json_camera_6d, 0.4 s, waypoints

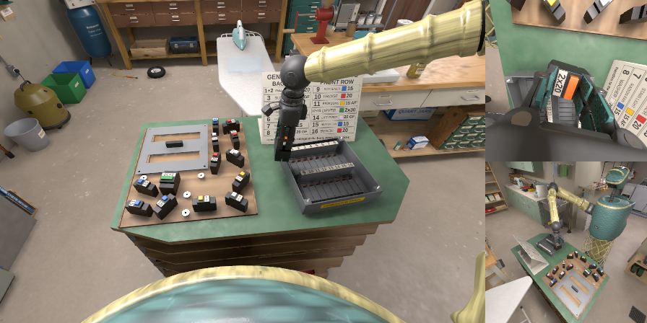R 139 -75 744, -1 67 74, 8 -74 67, 42. Base. Head -1 48. Camera 1568, 0 -67 -74
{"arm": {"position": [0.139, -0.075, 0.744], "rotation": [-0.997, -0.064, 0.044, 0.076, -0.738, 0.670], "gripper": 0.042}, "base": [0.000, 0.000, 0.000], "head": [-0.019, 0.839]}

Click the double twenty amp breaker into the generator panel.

{"arm": {"position": [0.219, -0.087, 0.773], "rotation": [-0.976, 0.159, -0.150, -0.219, -0.729, 0.649], "gripper": 0.031}, "base": [0.000, 0.000, 0.000], "head": [-0.018, 0.838]}
